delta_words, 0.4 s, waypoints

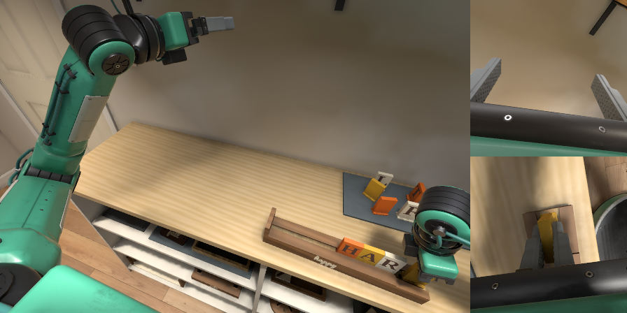R 424 516 189, 29 95 -12, -40 0 -91, 11. L -57 95 496, 66 7 75, 73 -32 -61, 110. Base. Camera 589, 0 66 75, 100 0 0

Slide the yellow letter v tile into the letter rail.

R left 24 away 10 close 11 L right 0 tipaway 0 B500500500
